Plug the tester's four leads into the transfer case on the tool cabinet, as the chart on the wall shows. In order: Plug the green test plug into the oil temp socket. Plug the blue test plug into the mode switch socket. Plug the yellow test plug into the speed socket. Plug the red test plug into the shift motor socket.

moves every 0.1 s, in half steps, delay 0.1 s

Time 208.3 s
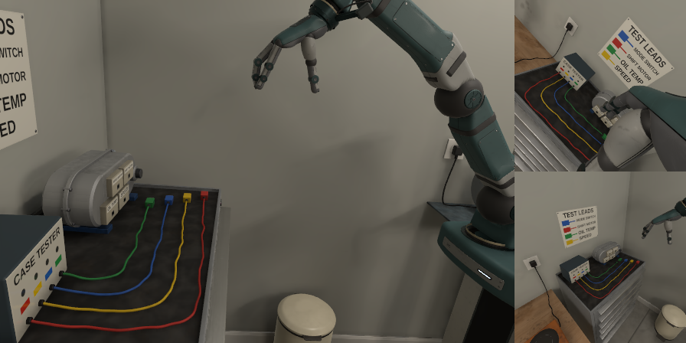C519 R519519432500600500401500483096t515488623i521606624m504606625e619518452

hold
B503500503
B510500510
B521500520
B533501531
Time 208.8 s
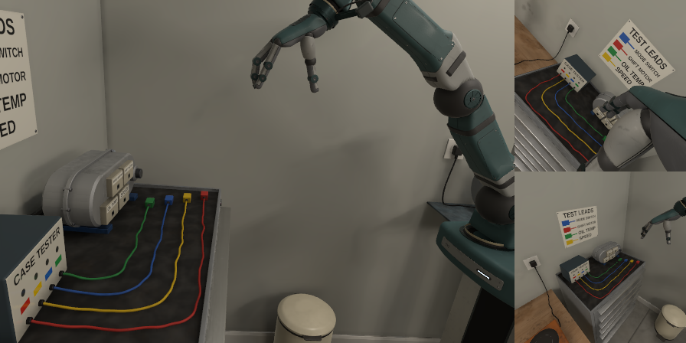C519 R518519429500600500402500482096t515488623i521606624m504606625e618518451

R496502496 B544502541
B552502548
B559503553
B564503559
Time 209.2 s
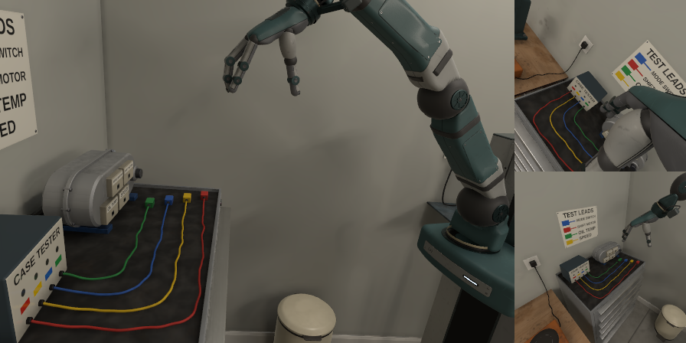C519 R505519404500600500405500470096t515488623i521606624m504606625e603518440

B569504564
B571504566
R501500498 B572505567
B570504565
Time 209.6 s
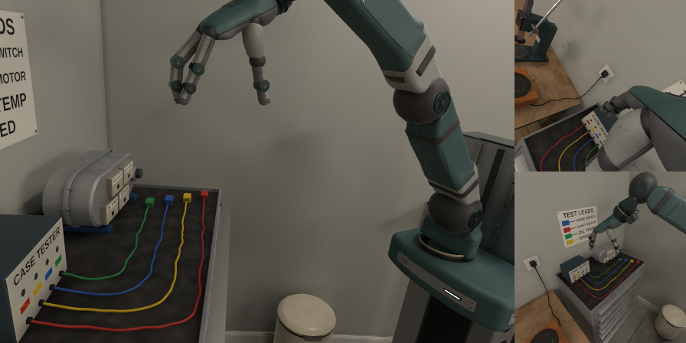C519 R492519364500600500412500453096t515488623i521606624m504606625e582518419

B566504560
B561504556
B555503551
B547502542
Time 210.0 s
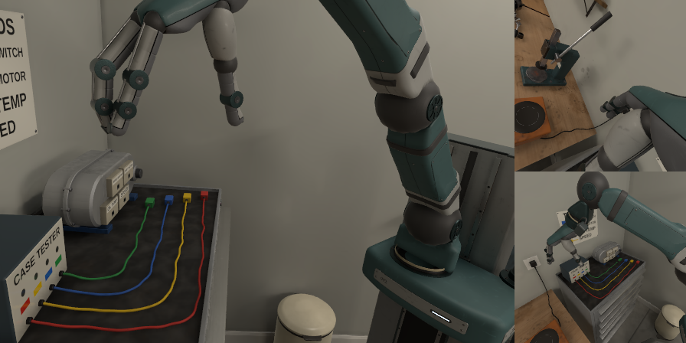C519 R486519325500600500421500438096t515488623i521606624m504606625e565518393

R501500503 B537502533
B527501525
B516501513
R499498504
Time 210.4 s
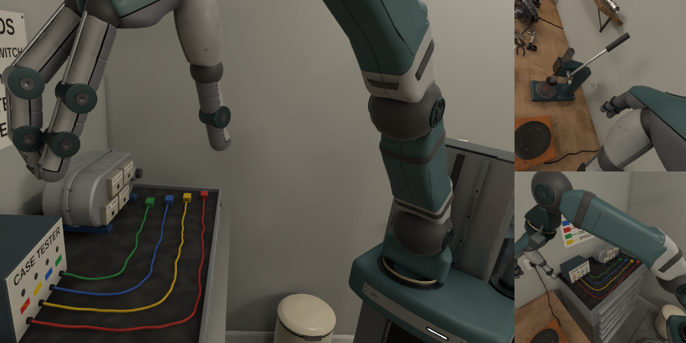C519 R485519304500600500427500431096t515488623i521606624m504606625e558518378

hold
hold
hold
hold
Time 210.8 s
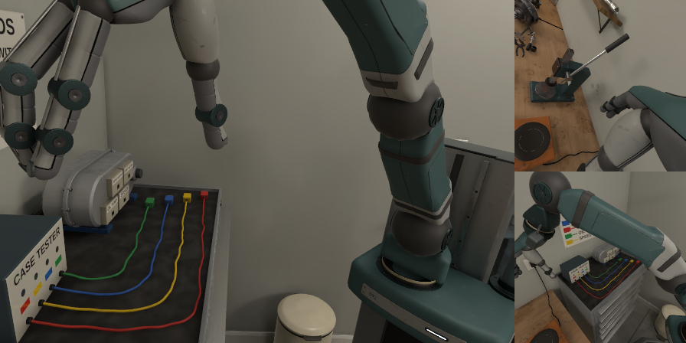C519 R485519305500600500427500432096t515488623i521606624m504606625e557518377

hold
hold
E495499
E476497
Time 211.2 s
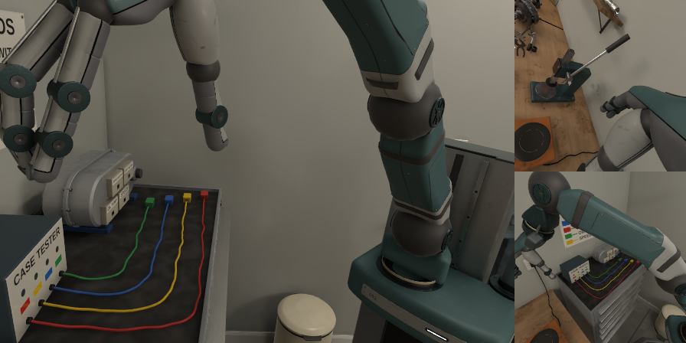C519 R485519304500600500427500431096t515488623i521606624m504606625e557518377

E444492
E408487
E379483
R499500502 E362480
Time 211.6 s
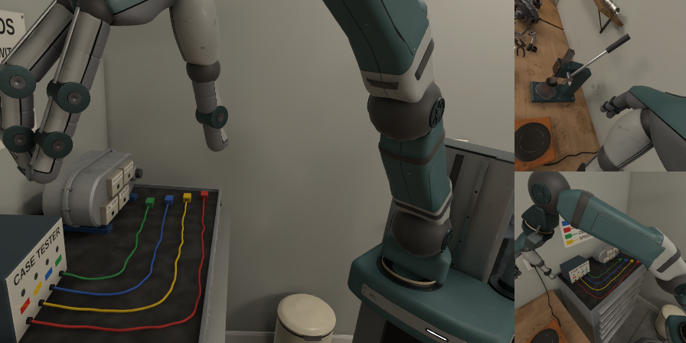C519 R485519304500600500427500431096t515488623i521606624m504606625e557518376

E360480
E373482
E401486
E438491
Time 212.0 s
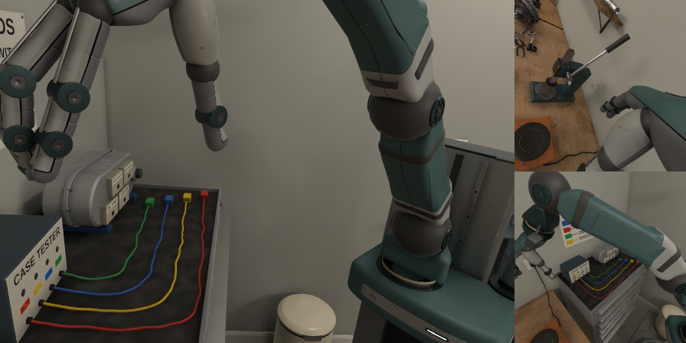C519 R485519304500600500427500431096t515488623i521606624m504606625e557518377

hold
hold
hold
hold
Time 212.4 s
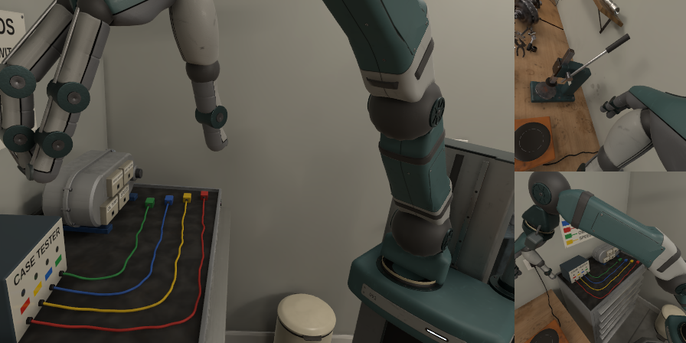C519 R485519304500600500427500431096t515488623i521606624m504606625e557518377

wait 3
Ri499500500m500493500
Ri497500500m500467494
Ri495500500m501444473
Ri495500500m502448456
Rm502470459
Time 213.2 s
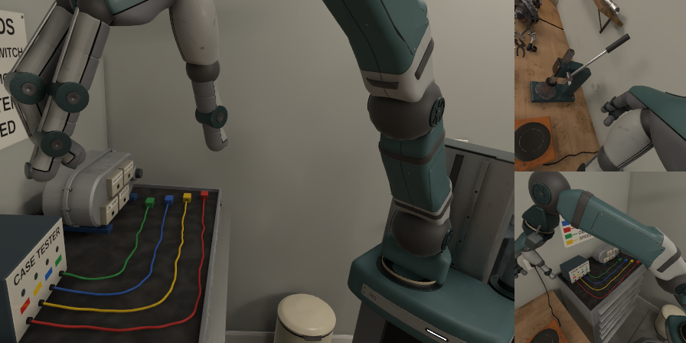C519 R485519304500600500427500431087t515488623i518605624m504574619e557518377

hold
Rm500497492
Rm500499495
R498500501t500503501i500494501m500500496
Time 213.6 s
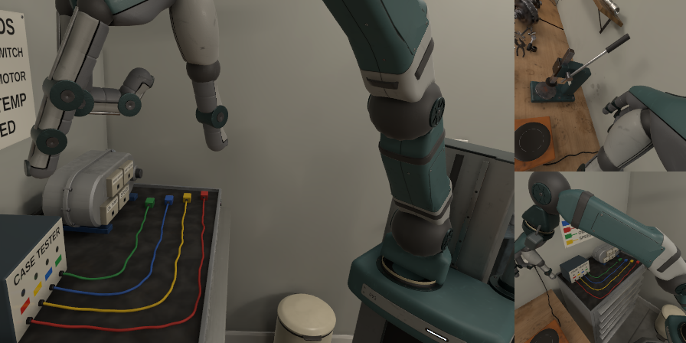C519 R485519304500600500427500431072t515488623i515605624m506544578e557518377

R484506514497508499500t500512502i500483502
R465514534495516498500t500511501i500484501
R442522557490526497500t500513500i500487500
R425530574488534496500t500509500i500489500
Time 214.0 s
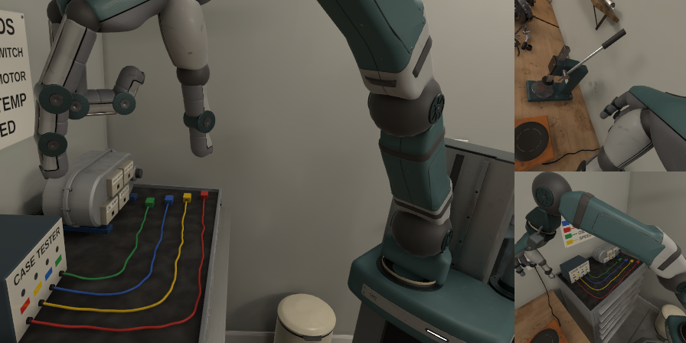C519 R482520307501600499424500435056t515497625i515591626m506544575e558516379

R414536585486540497500t500511500i500487500
R413538589486540497500t500513500i500487500
R417538594485540499500t500511500i500490500
R421538599485540499500t500510500i500495500
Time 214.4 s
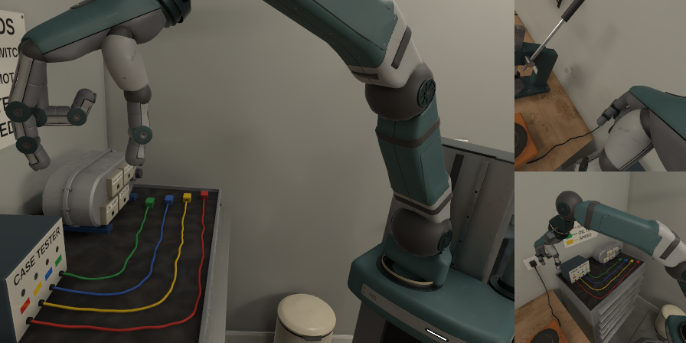C519 R466527322502599489410497457036t515509625i515577625m506544574e558512388

R428538605485540499500t500509500
R435538609485538499500t500501499i500496499m500500499
R443540612485538499500t500501500i500499500m501500500
R448540615485538501500t500502500i500497500
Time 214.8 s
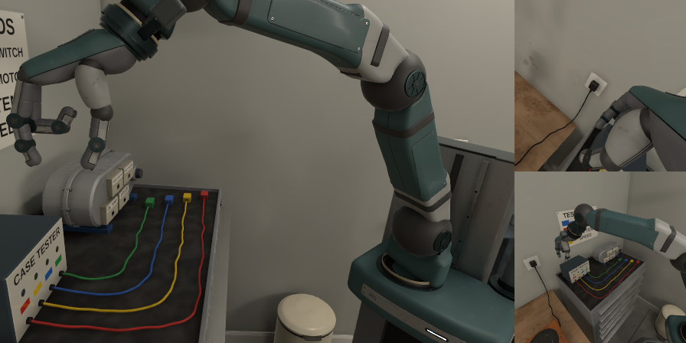C519 R451535341499597478401495485023t515520625i516572625m506544574e558510396

R453542617485538501500t500508499i500494499m500500498
R461542621484538502500t500501500i499500500m499500500
R470542622484538502500t500501500
R477542623484538504500i500504501
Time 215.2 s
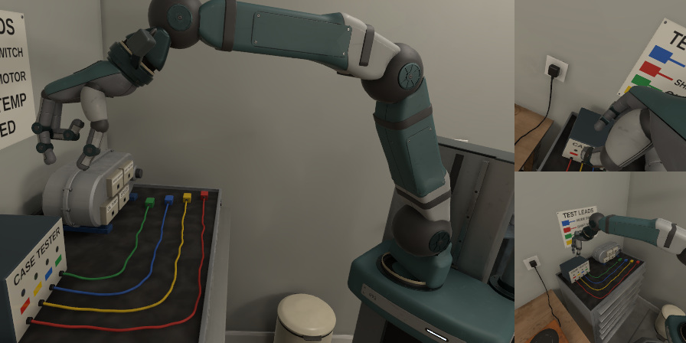C519 R441544364491594468401495512017t515524624i515567625m506544573e560507403

R483544623486536503500m500500501
R492544624486536503500i500501500
R501544625484536504500
R507542625485538505500
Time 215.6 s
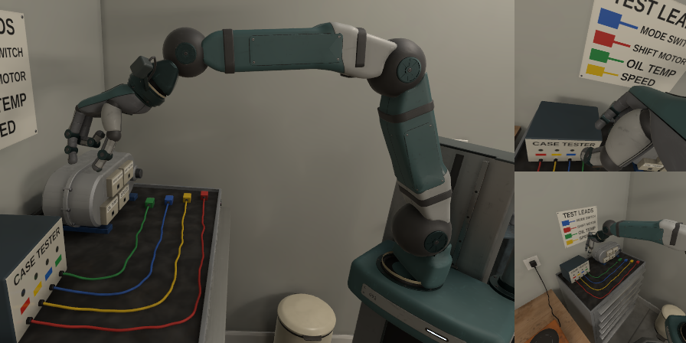C519 R437552388480590461408496538020t515522624i516571626m506544574e564505410

R513542625485538505500
R519544623485536505500
R529544621485536505500
R535544619486536507500
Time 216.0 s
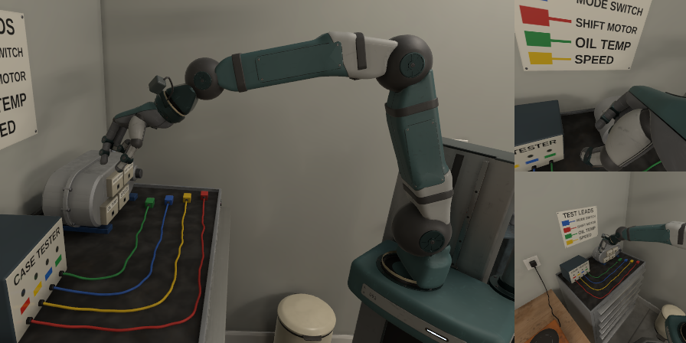C519 R439561412466584458421499561020t515522624i515571625m506544574e568503415

R540544617486536507500
R544546616483538506500
R542550615482538504500
R535556613482538502500
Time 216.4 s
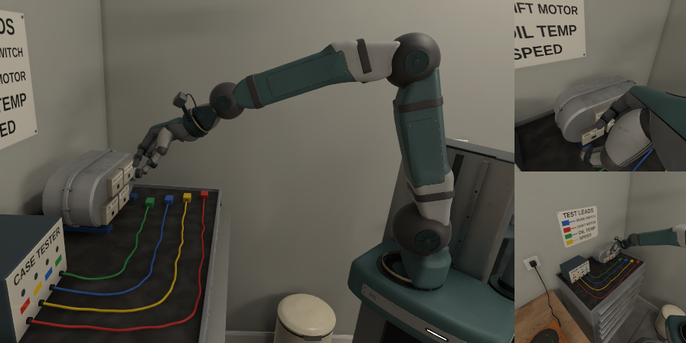C519 R446570435451577459439503579020t515522624i515571625m506544574e573502418

R519564612480538499500
R507572608477538496500
R494576602475536490500
R485576593474534488500
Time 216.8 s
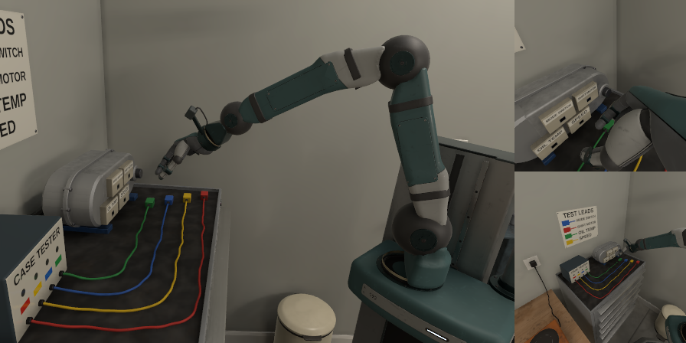C519 R450582457441572463463516591020t515522624i515571625m506544574e569504423

R484564574479526489500
R488548555485520493500
R496524531492512496500
R501508515
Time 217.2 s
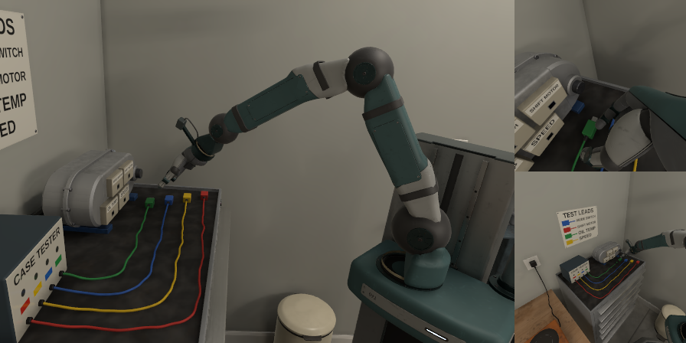C519 R447596471439571464482533593020t515522624i515571625m506544574e558510431

hold
hold
R486520516493504492500
R474540527486510484500
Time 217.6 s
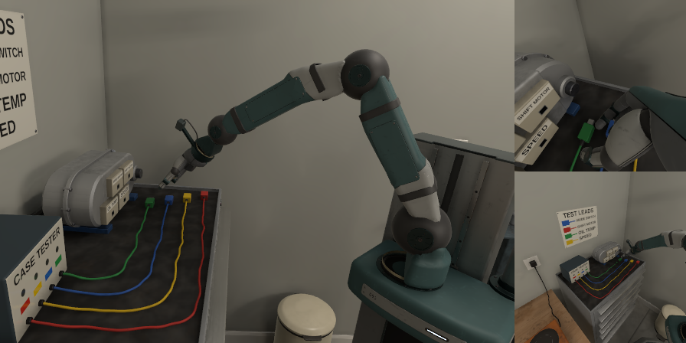C519 R447597473439570464485534593020t515522624i515571625m506544574e557511432

R471552525486510484500
R476548515491504488500
R475532501500492487500
R462518488505476485500
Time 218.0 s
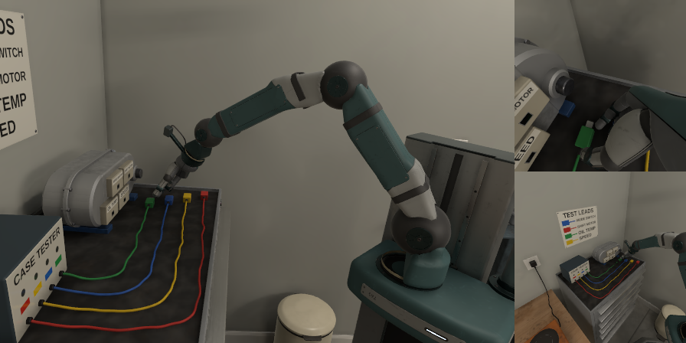C519 R442606477444573461493543590020t515522624i515571625m506544574e548518437

R454508472512462481500
R456502456514452480500
R473496442514450480500
R486496433512452481500
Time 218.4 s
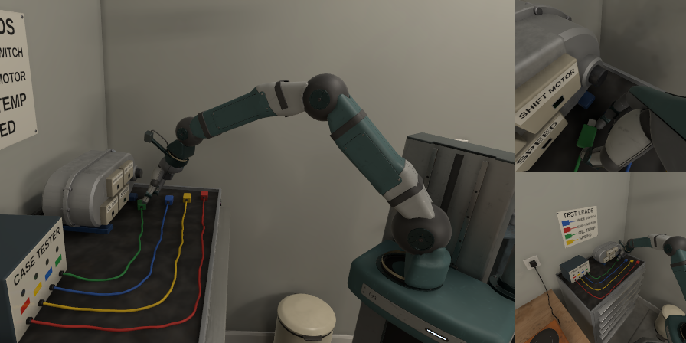C519 R434609472464582455477539589020t515522624i515571625m506544574e540525437

R497498429509456484500
R501498427508458487500
R502498429508460487500
R503498439507468489500
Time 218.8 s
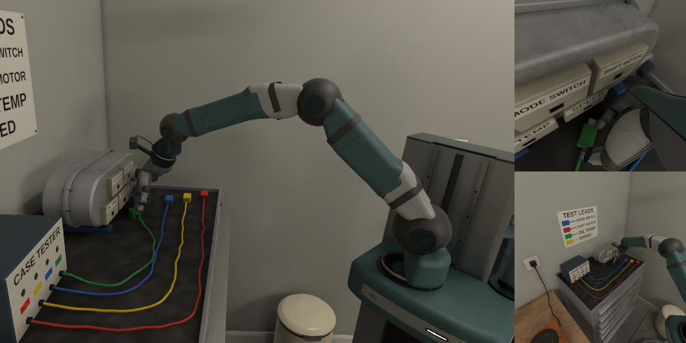C519 R434608458489588454454536581020t515522624i515571625m506544574e537526433

R509502473501496502500
R514502510495526517500
R519502529491544527500
R519502536489546529500
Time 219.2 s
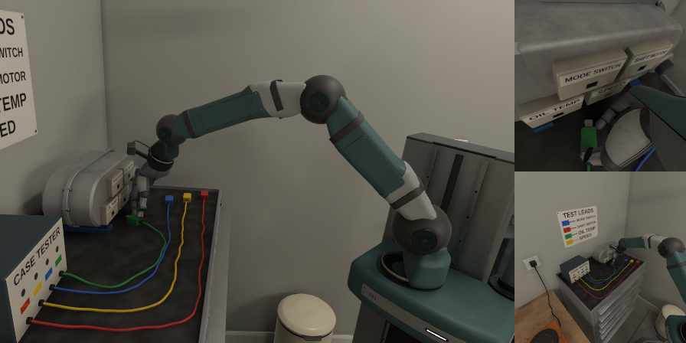C519 R436609453491589455449535579020t515522624i515571625m506544574e538524431

R519502536487546528500
R519502534488544530500
R519504523490538538500
R519506510493528541500
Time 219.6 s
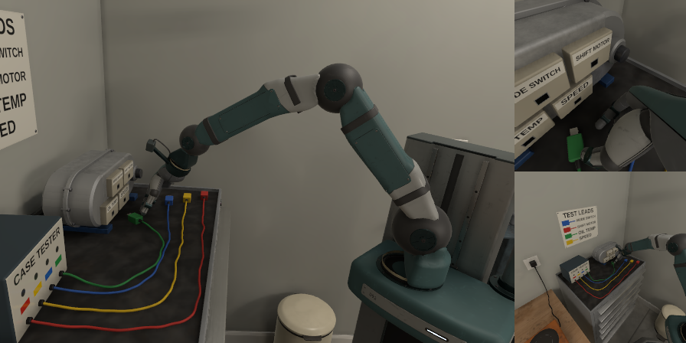C519 R438609459458579456470534589020t515522624i515571625m506544574e546518431

R514504503498516529500
hold
R501500502499502503500
hold
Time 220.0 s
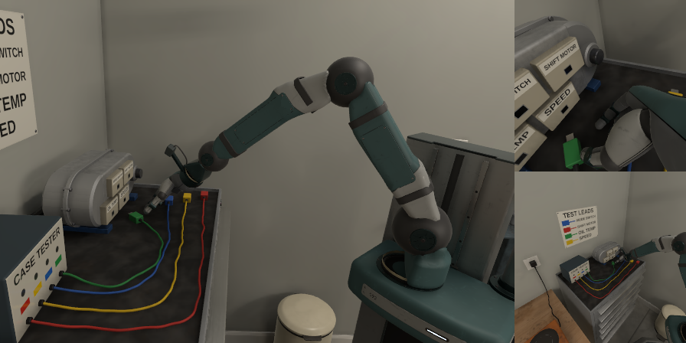C519 R440609461438568460475531592020t515522624i515571625m506544574e549515431

R500500500
R499500498
R495502487500496500500
R492500473500494500500
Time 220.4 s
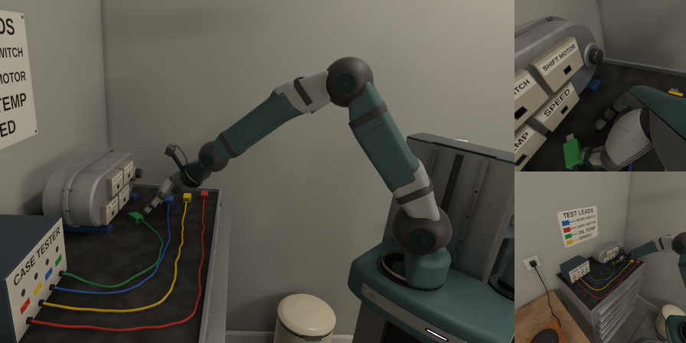C519 R440609461438567460476532592020t515522624i515571625m506544574e549515431

R491500465500494500500
R489500464500494500500
R483500459499494504500
R477502453500494511500
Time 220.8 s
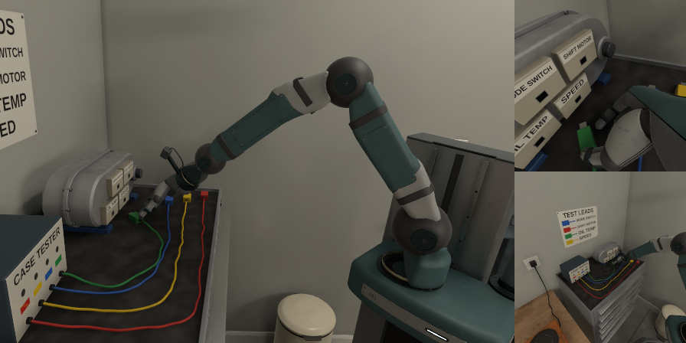C519 R438609454439567458471531591020t515522624i515571625m506544574e549515429

R480504450499496515500
R485502454499496515500
R492500471
hold
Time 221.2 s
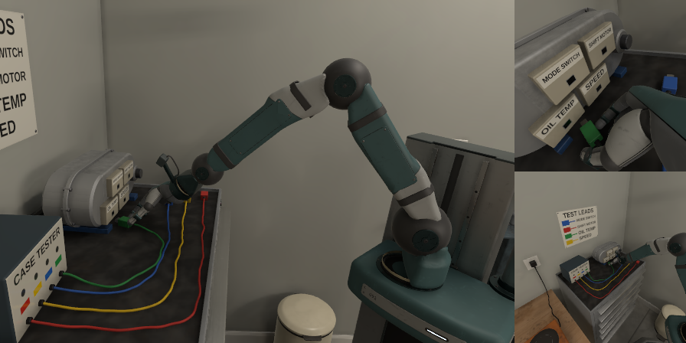C519 R434609445435561455466529589020t515522624i515571625m506544574e547515426

R499500496
hold
hold
hold
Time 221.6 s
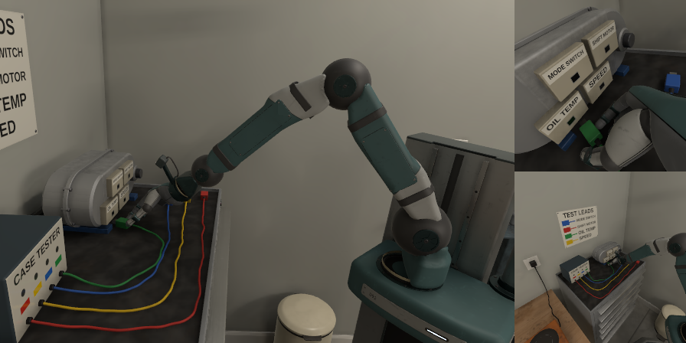C519 R434609444435561455466529589020t515522624i515571625m506544574e547516425

R497504503508496510500t500502500i500498500
R495508504516492520500t500506499i500494499m500500498
R495510504519492523500t500502500i500499500m500500499
R497510503519492523500t500505499i500495499m500500498
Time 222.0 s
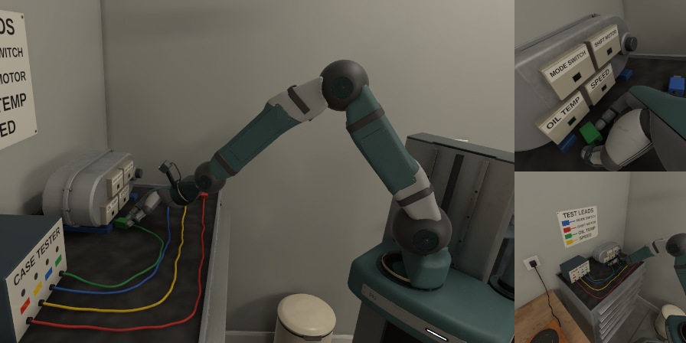C519 R433610444431558457460520590015t515526624i515568625m506543573e546516426

R497508503518492521500t500499500i500500501m500500501
R498506501517494517500t500504499i500496499m500500499
R498504501510496511500t500498501i500502501m500500502
R500502500t500502500i500497499m500500501
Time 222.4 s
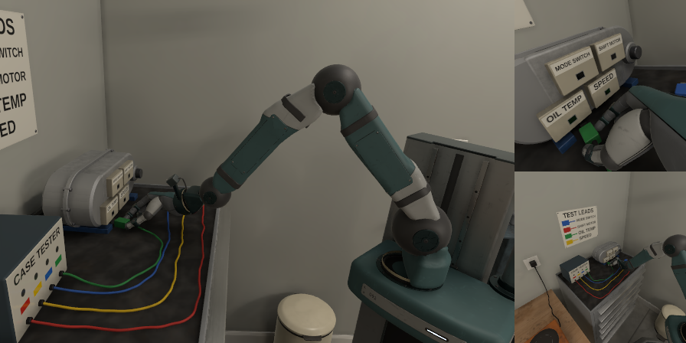C519 R432612445426554460454503589013t515528624i515566625m506543573e543519427

Rt500504499i500495499m500500497
Rt500506499m500500497
Rm500500497
Ri500497500m500500497
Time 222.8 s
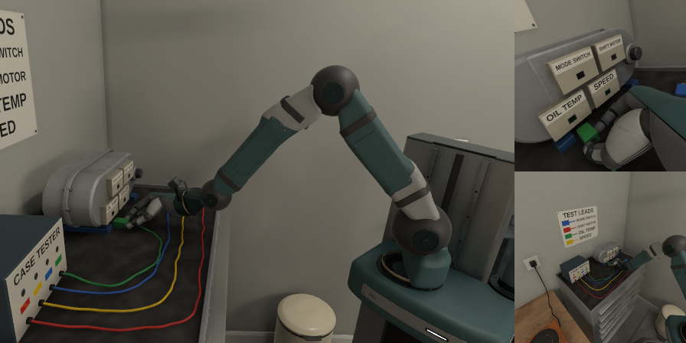C519 R432612445425553460454502589008t515530623i515563624m506543571e542519427

Rm500500497
Rm500500497
Rt500504499i500496499m500500497
Ri501496499m500501498
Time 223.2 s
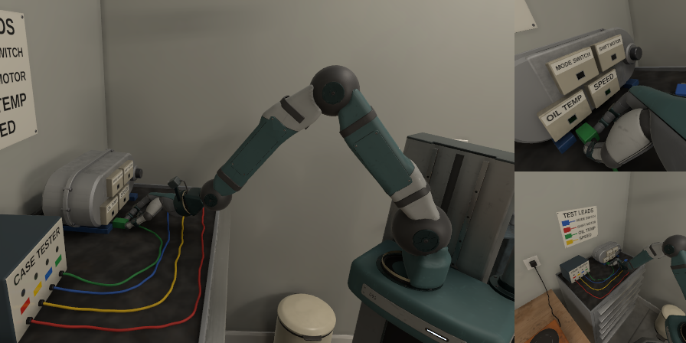C519 R432612445425553460454502589008t515530624i515563625m506543568e542519427

Rm500501498
hold
R502500499t500504499
R515498499i500496499m500500499
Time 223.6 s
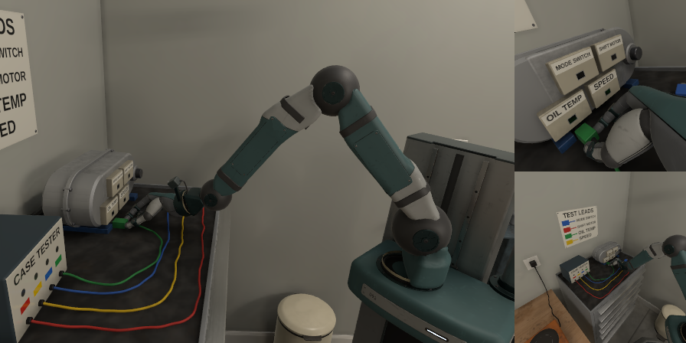C519 R432612445425553460454502589007t515531623i516562625m506544565e542519427

R527494499500502500500
R534484500
R532474499t501504499
R518468496
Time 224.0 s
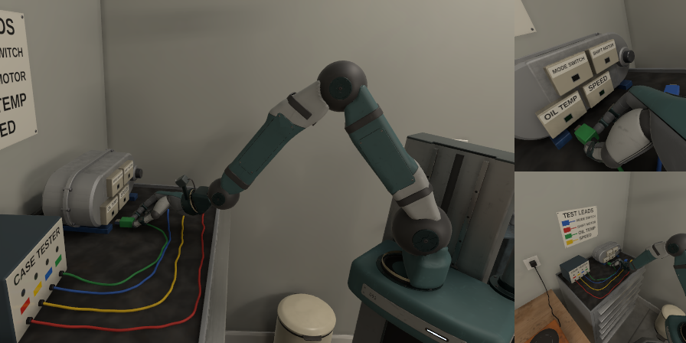C519 R438609445425553461455502589007t515531623i516561625m506544565e545517427

R504468492
R496478495
hold
hold
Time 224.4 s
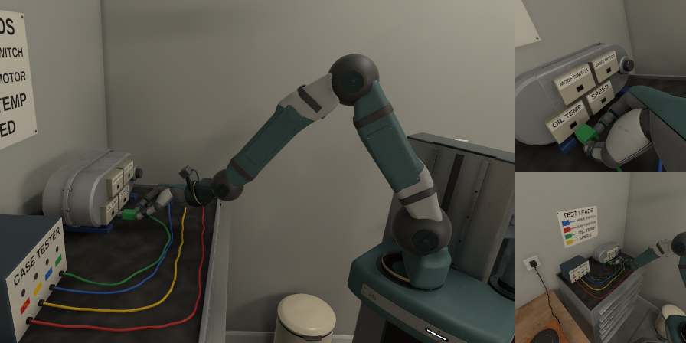C519 R439604444425553461455502589006t515532623i516561625m506544564e550513425

hold
R495500498501500502500
R490502497
R487502500501500502500
R489502500
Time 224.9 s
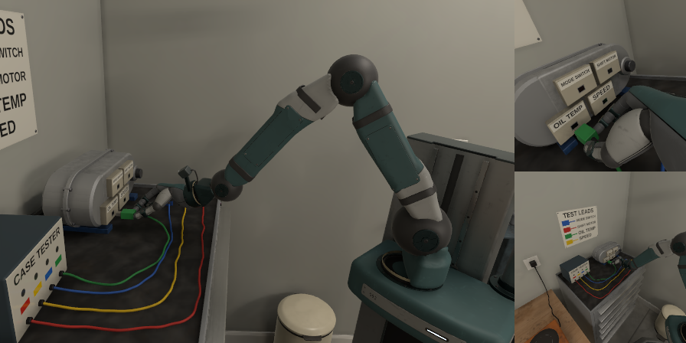C519 R438604444425553461455501589006t515532623i516561625m506544564e549514425

R489500500
R489498500500500500500
R489496500
R491496499
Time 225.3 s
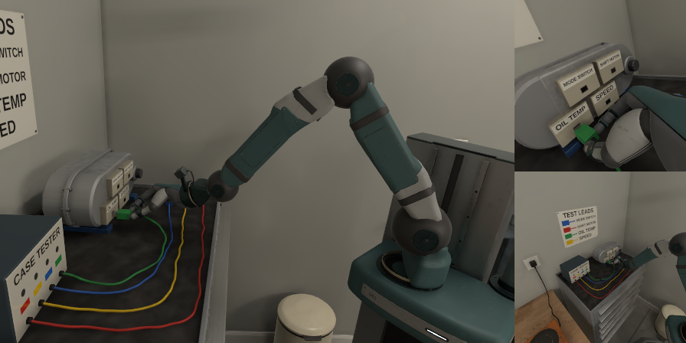C519 R435604444424552460454501589006t515532623i516561625m506544564e548515425

R488496502
R486498503
R488498502
hold
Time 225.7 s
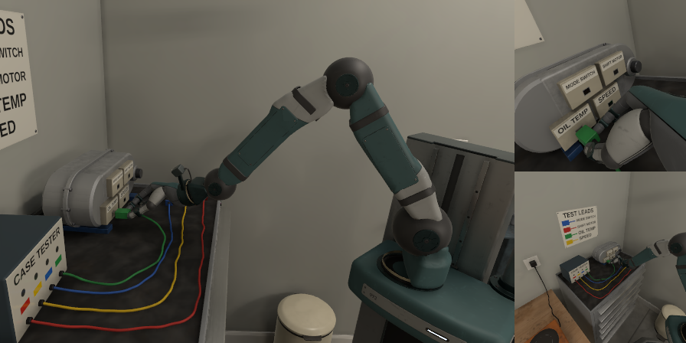C519 R434604444425552460454501589008t514530623i516560624m506544564e547515425

hold
hold
R493498509501502508500
R488496515500504517500
